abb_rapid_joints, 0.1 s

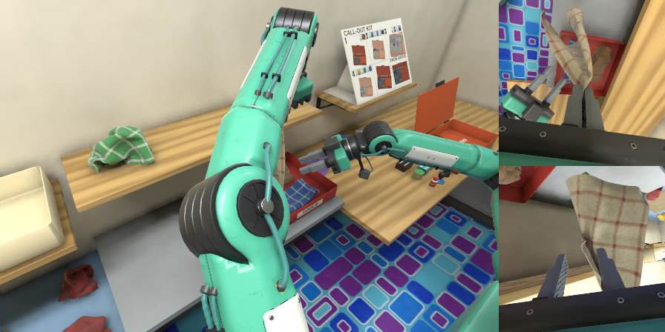R joints 98 68 -81 117 -84 43 4, 606 -213 1119, 58 65 -49, -74 67 -1, 38. L joints 133 -8 -104 45 128 -93 145, 626 -131 1291, 21 -13 -97, 98 4 21, 2. Torso joints 548. Base. Camera 183 281 1605, 64 -46 -61, -58 -81 -1
T_ROB_R: MoveAbsJ [98.5,67.5,-81.2,117.1,-83.6,42.8,4.1], vmax, fine, tool0;
T_ROB_R: g_MoveTo 38.4;
T_ROB_L: MoveAbsJ [133.1,-7.9,-103.6,45.0,128.3,-93.4,145.1], vmax, fine, tool0;
T_ROB_L: g_MoveTo 2.0;
Set_torso [548.1];
Set_base [0.0,0.0,0.0];

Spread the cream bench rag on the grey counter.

T_ROB_R: MoveAbsJ [97.6,66.4,-81.1,115.8,-81.5,42.6,1.1], vmax, fine, tool0;
T_ROB_L: MoveAbsJ [133.1,-7.9,-103.6,45.0,128.4,-93.4,145.2], vmax, fine, tool0;
T_ROB_L: g_MoveTo 3.4;
Set_base [0.0,-0.1,0.0];
